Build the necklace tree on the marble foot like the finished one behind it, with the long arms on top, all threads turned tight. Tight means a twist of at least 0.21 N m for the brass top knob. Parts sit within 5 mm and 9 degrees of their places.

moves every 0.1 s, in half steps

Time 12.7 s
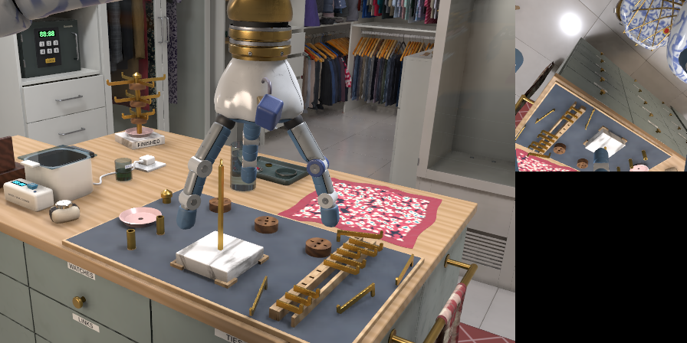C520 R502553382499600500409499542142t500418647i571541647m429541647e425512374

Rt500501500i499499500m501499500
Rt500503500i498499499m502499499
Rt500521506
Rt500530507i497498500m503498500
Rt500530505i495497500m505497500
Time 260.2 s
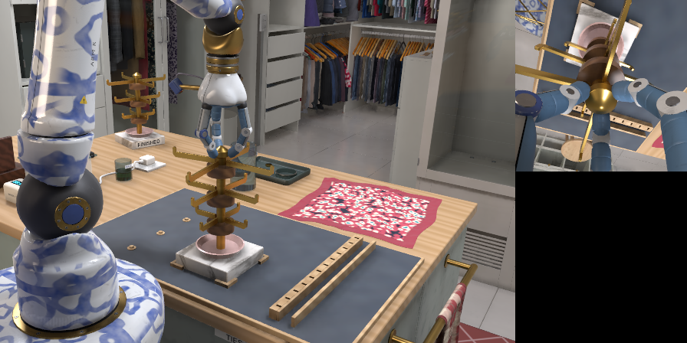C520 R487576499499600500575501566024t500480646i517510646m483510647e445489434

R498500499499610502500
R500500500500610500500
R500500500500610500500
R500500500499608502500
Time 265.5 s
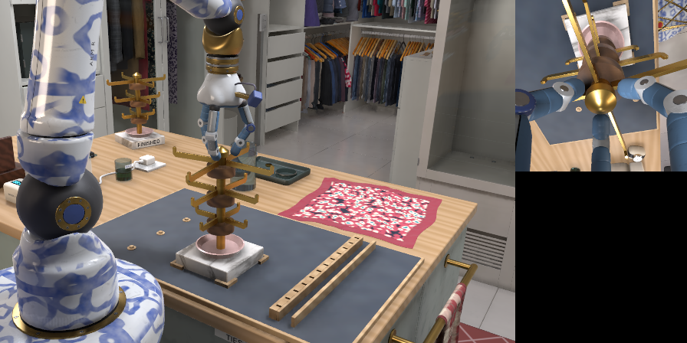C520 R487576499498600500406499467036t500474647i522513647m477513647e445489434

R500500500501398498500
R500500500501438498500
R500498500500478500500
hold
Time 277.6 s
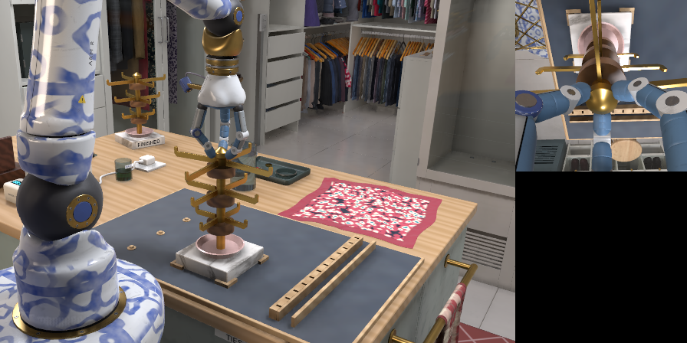C520 R487577499499600500593501537022t500481646i518509646m485510646e444489435

R499498502499546502500
R499498502499546502500i464483472m532477472
R499498502500546500500
R499498502500546500500i463485473m531476473
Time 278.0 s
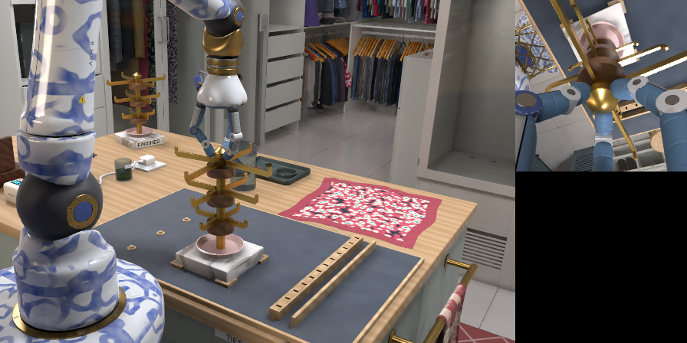C520 R487577498499600500600501504022t500481646i519507646m486511646e444489435

R499498502500546500500
R499498502500546500500
R499498502500540500500
R499498502502528501500i462486473m530475473
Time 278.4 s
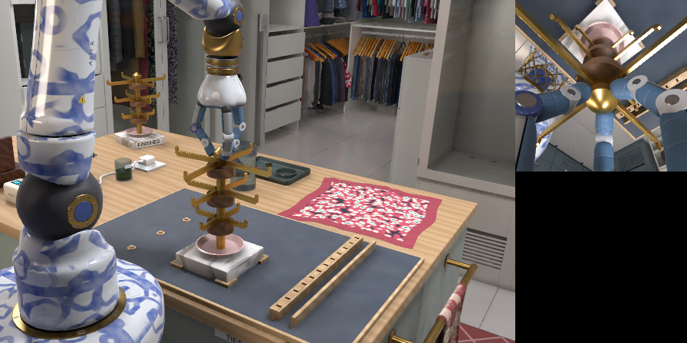C520 R487577498499600500596501473022t500481645i519507646m486512646e444489435

R499498502502518501500
R501498502500516500500i461487473m529473473
R501498502500516500500
R499498502500516500500
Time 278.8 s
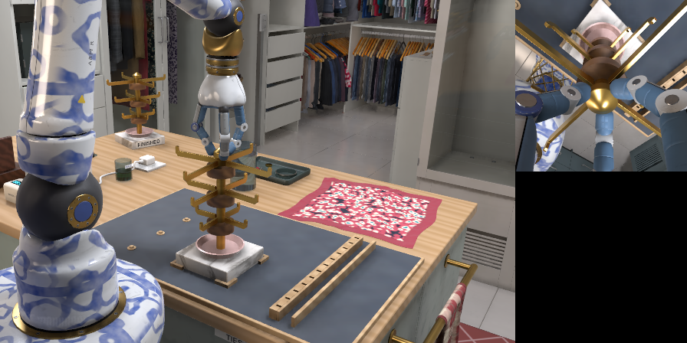C520 R487577499499600500593501462022t500481645i519507646m486512646e444489435

R499498502500516500500i461488472m529472472
R501498502500516500500
R501498502500516500500t501527483i460489472m528471472
R501498502500518500500
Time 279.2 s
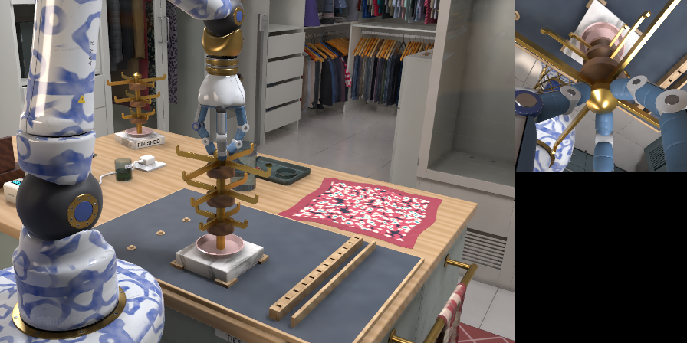C520 R487577499499600500588501452022t500481645i519507646m486512646e444489435

R499498502500518500500
R500498500500516500500
R502498501500516500500t501527484i459490472m528470472
R502498501500516500500
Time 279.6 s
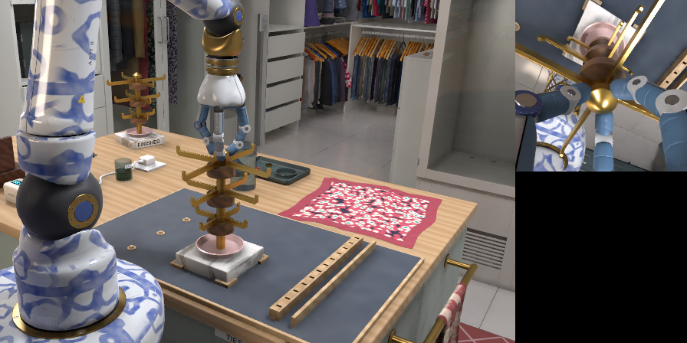C520 R487577499499600500582501442022t500481645i518507646m486512646e444489435

R500500500500496500500
Rt501527484i459491472m527469472
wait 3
Rt501519491i471491483m522479483
Rt500505498i492498497m505494497
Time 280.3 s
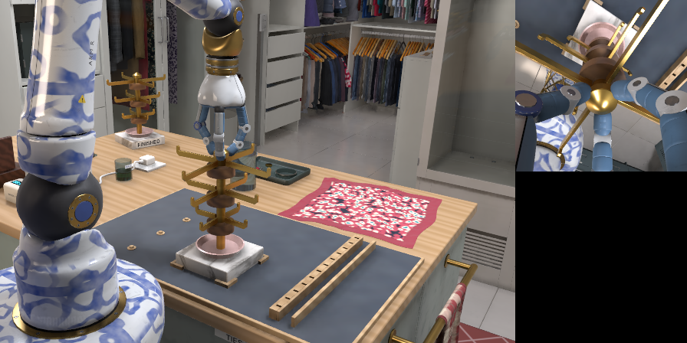C520 R487577499499600500584501446022t500481646i518508646m485511646e444489435

Rt500499500i500501500m499500500
Rt500499500i501501500m499500500
Rt500499500i501501500m498500500
Rt500498500i501502500m498500500
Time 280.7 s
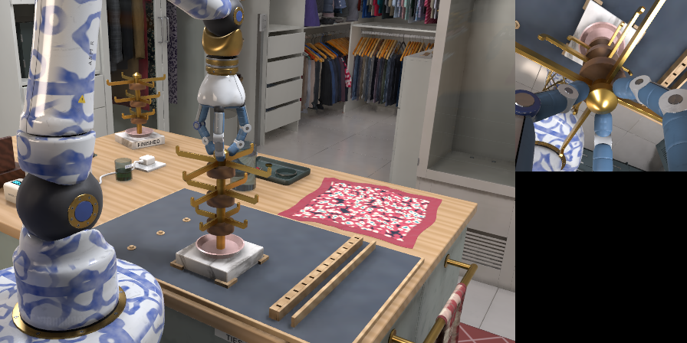C520 R487577499499600500583501445028t500479646i521509646m483512647e444489435

Rt500493500i505504500m492503500
Rt500486500i511509500m487506500
Rt500486500i512509500m487506500
Ri508506500
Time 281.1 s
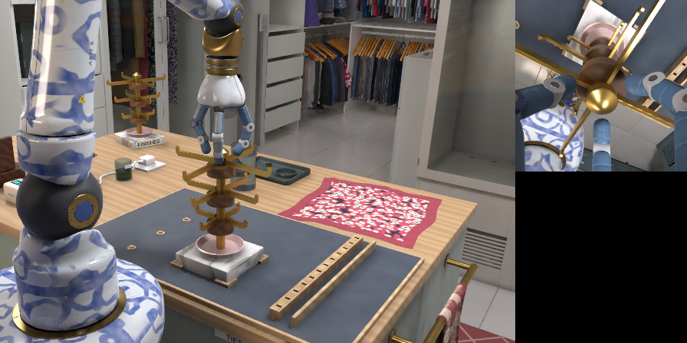C520 R487577499499600500583501445054t500465646i531518647m471518647e444489435

Rm495502500
hold
R500492500
R500472500
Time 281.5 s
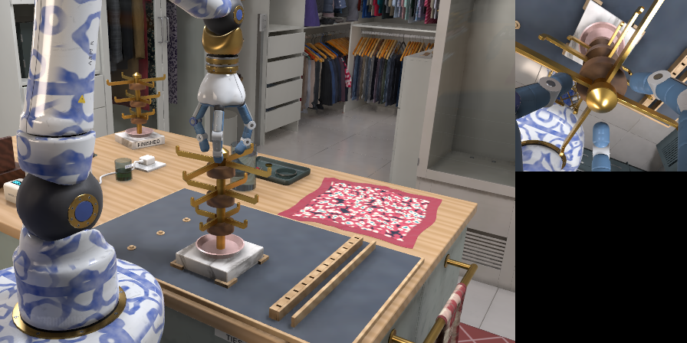C520 R487575499499600500583501445059t500462646i533519647m467519647e444489435

R501452498
R501432498
R500420500
R500418500
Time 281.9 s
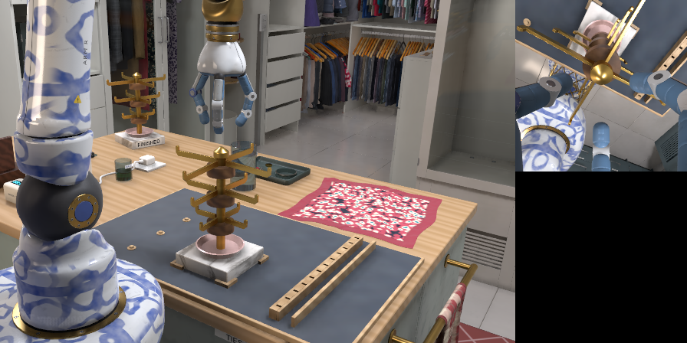C520 R487560499499600500583501445060t500462646i533519647m467519647e442488432

R500426500
R500446500
R500466500
R500484500
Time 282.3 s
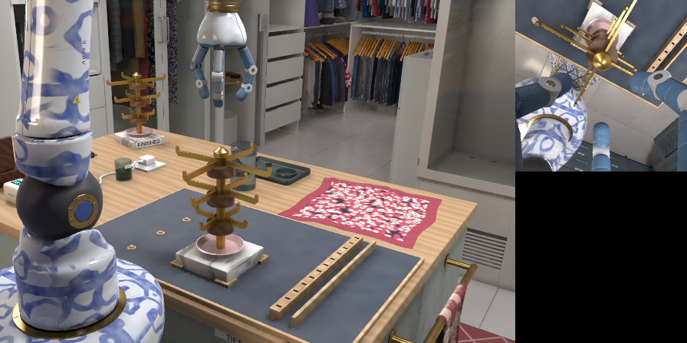C520 R487549498499600500583501445060t500462646i533519647m467519647e441488432

hold
hold
hold
hold
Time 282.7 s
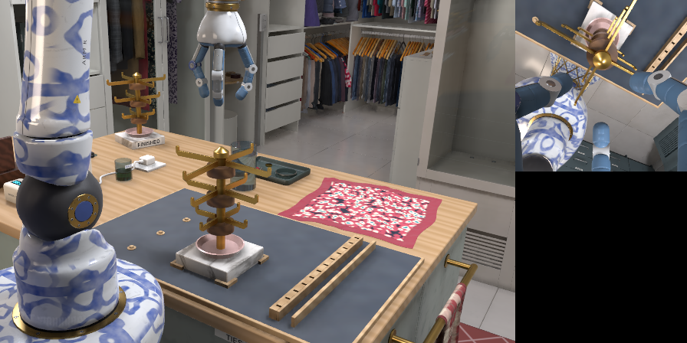C520 R487549498499600500583501445060t500462646i533519647m467519647e442488432

hold
hold
hold
hold
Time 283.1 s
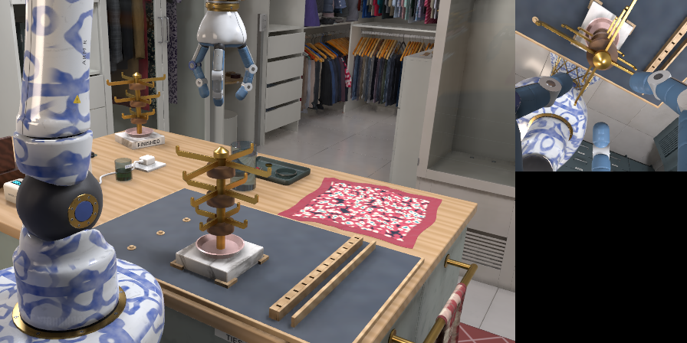C520 R487549498499600500583501445060t500462646i533519647m467519647e442488432

done
